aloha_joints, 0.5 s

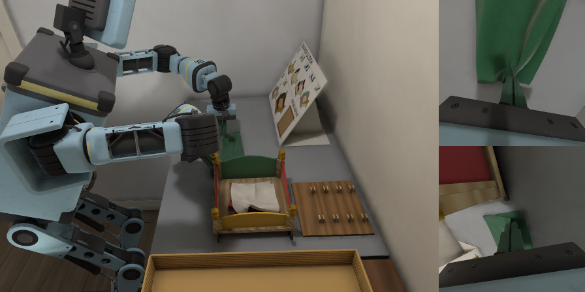R joints 126 15 -116 117 -124 81 34, 467 -57 793, 48 -11 -87, -85 19 -49, 2. L joints 110 33 -92 92 81 -83 -43, 542 162 782, 0 0 -100, -97 22 0, 2. Torso joints 357. Base. Camera 351 -964 1527, 12 81 -58, 98 -20 -7
[1.923, 0.579, -1.604, 1.603, 1.417, -1.444, -0.758, 0.02, 2.193, 0.261, -2.025, 2.051, -2.164, 1.416, 0.589, 0.02, 0.357, 0.000, 0.000, 0.000]

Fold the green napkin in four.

[1.917, 0.590, -1.605, 1.628, 1.410, -1.441, -0.744, 0.17, 2.193, 0.261, -2.025, 2.051, -2.166, 1.416, 0.590, 0.00, 0.357, 0.000, 0.000, 0.000]
